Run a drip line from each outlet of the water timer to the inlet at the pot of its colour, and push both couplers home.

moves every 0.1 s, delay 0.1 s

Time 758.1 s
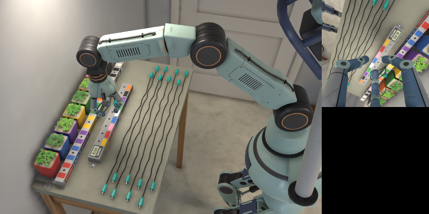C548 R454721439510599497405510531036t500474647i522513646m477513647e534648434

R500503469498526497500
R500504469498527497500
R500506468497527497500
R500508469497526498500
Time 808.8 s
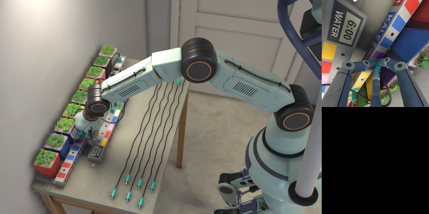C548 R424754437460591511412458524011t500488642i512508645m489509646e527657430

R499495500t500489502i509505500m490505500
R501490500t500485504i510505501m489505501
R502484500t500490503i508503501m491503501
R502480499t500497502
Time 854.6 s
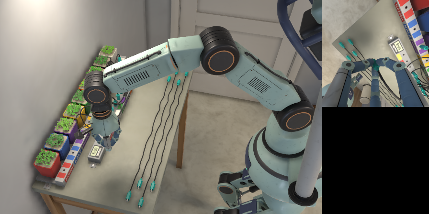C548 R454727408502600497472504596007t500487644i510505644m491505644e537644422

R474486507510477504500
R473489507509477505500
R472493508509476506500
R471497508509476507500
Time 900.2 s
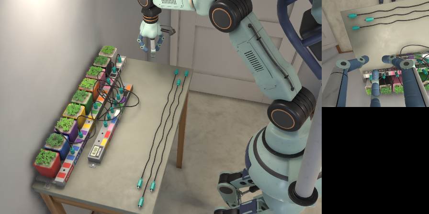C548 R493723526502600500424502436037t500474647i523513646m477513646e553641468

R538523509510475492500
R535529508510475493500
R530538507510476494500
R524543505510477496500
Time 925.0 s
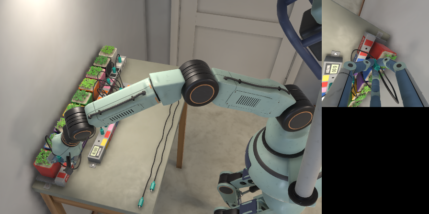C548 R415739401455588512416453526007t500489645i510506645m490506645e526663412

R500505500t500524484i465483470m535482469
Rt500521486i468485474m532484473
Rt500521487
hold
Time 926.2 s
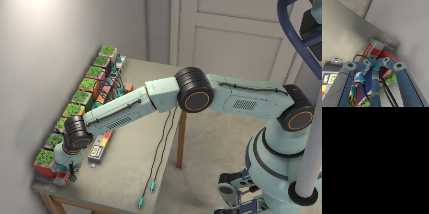C548 R416750400460591510412459522008t500489645i510506645m490506645e522670412

R498504504
R499504503
R500507501
R500512501t500525484i468482473m532481472
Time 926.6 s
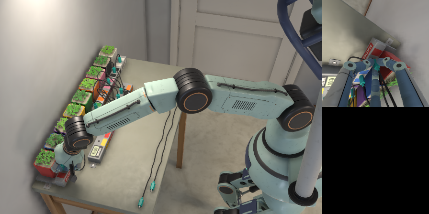C548 R415752401460591510412458522007t500489645i510506645m490506645e522670412

R500517501t500527481i465480468m535479467
R500522501t500530477i462478462m538478461
R500524500t500531476i461477460m539477459
R500522501
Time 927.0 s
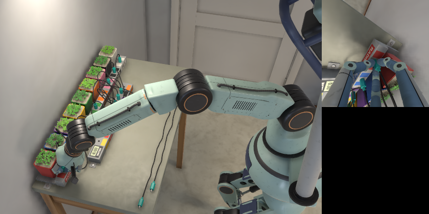C548 R415755400458590510412457522006t500492643i510508645m491508645e522671412

R499520501t500528479
R499513501
R499506501
R499503501
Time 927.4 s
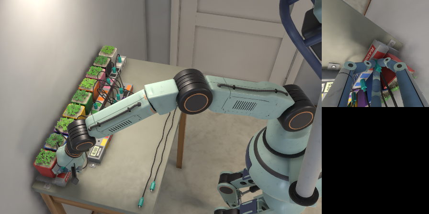C548 R415755400459591510412458522006t500492642i510508645m491508645e522671412

R500501501
R500500501
hold
hold
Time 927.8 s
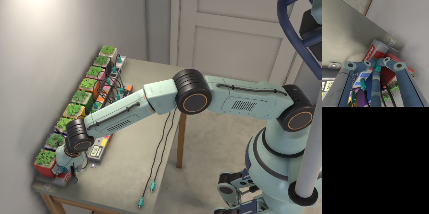C548 R415754400460591510412459522006t500491643i511507645m491507645e522671412

R500501501t500525482i464478465m535478465
Rt500510493i480487484m519487484
R500500501t500491501i503501498m496500498
R501498501t500484503i512506501m487506501
R501497500t500482504i513507502m485507502
R501496500t500483505i511506502
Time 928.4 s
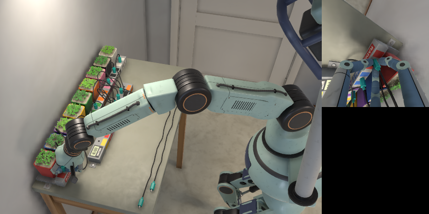C548 R415753401460591510412459522021t500483643i517510645m484510645e522671412

R501492499t500487504i504502501m495502501
R501484499t500499500i500501500m500500501
R502479499t500504499i499500500m501500500
R503476499500501499500
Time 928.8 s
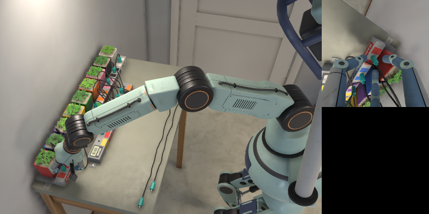C548 R416748401460591510412459522039t500471647i523514647m477513647e523667412

R506468498500504498500i499499500
R512461496499508496500t500501500
R523459493498515493500
R533461489496521491500
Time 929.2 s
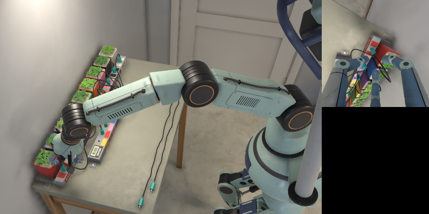C548 R422732399467593513413464534037t500474647i523513647m478513646e526661411

R539470487495524490500
R542480487494525490500
R543488487493525490500
R542493488492524491500
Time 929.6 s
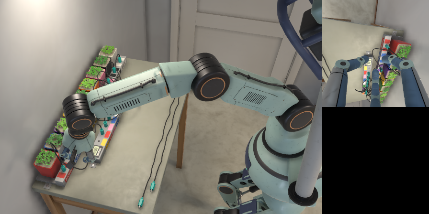C548 R440722393485598513427480565036t500474647i522513647m478513646e532652410

R542497487492524491500
R542500487491525492500
R542505488490525493500
R542508489489525494500
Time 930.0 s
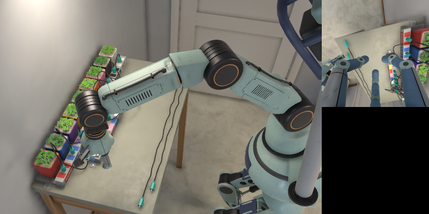C548 R458722387498600503454497589036t500474647i522513647m478513646e540642412

R541512489489524495500
R540517489489524496500
R538524490489524498500
R536530491488524499500
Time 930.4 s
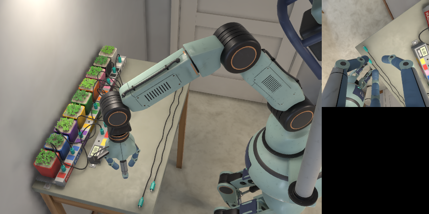C548 R475729382501599486489514598036t500474647i522513647m478513646e550632416

R531537492489523499500
R524542494490521500500
R515540496492517501500
R508532499494512501500
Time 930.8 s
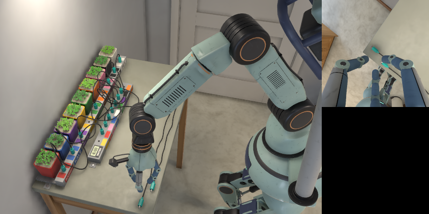C548 R486746379494596472519528594036t500474647i522513647m477513646e553630418

R504523500
R501515500499501500500
R500508499
hold
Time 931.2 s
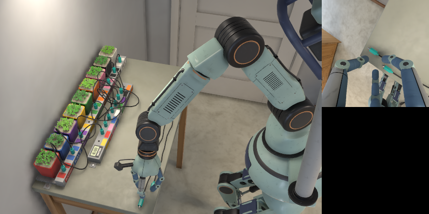C548 R486753379493595470524531592036t500474647i522513647m477513646e550632418

hold
hold
hold
R497506495501500500500t500505500i495498500m504498500
R493512491
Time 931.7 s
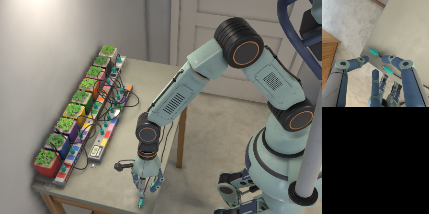C548 R486754378493595471524530592035t500475647i522512647m478513646e549633417

R492515490502501500500t500505500i495497500m504497500
R494515493t500504500i497498500m504497500
R497513496501500500500t500501499i498499499m501499499
R499510498t500501499i498499499m501499499
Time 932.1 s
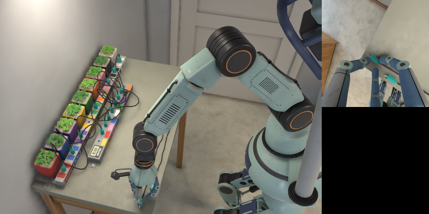C548 R483760375493596473524528593023t500481646i517510647m483510646e544638414

R500506498t500501500m501500500
R500504497i499499500
R499502496501500500500
R498502495503500499500
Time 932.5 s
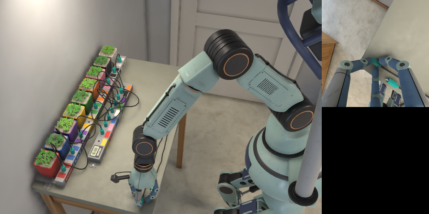C548 R483762374493596473524528593021t500483646i515509646m483510646e543639413

R499502496
R500502498
Rm500499500
hold
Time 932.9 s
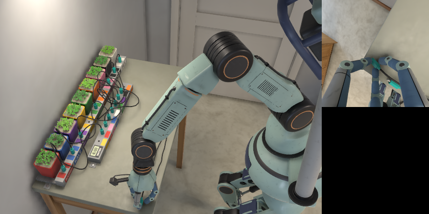C548 R483762373493597475524526593021t500482646i515509646m484509646e543639412

hold
R500502499497500500500t500504498i494497497m506497497
R500501499494500501500
R500501499493500502500i495497498
R500500499494501502500t500503499
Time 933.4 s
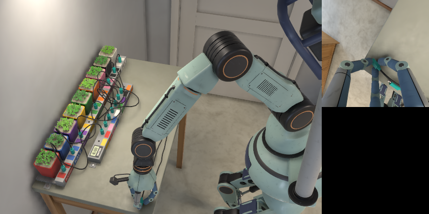C548 R483762372493595471524530592015t500484645i513508645m487507645e543639413

R500500499496500501500t500504499i495497498m504498498
R500498500i494496497m506497498
R501493504500500500500t500505498i493495496m507496497
R502487507t500506498i492495496m508496497
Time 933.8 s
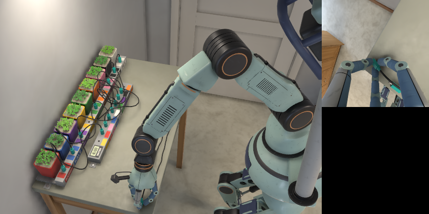C548 R483761372491593465524536590013t500486645i512507645m487507644e544638415

R502484509t500506497i490495495m509496495
R502485509t500507497m510496495
R501491505i489494494m511495494
Rt500508496i488494493m512495494
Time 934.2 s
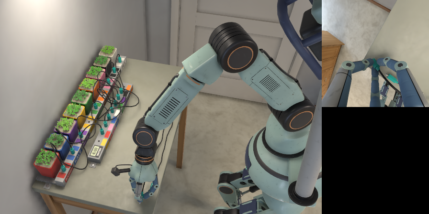C548 R484755376491593465524536590011t500487644i512506644m488506644e547634417

R500500500t500508496i487493492m513494493
Rt500509496i486493492
R500498501t500510495i485492491m514493492
R498489504501498500500i484492490m515493491
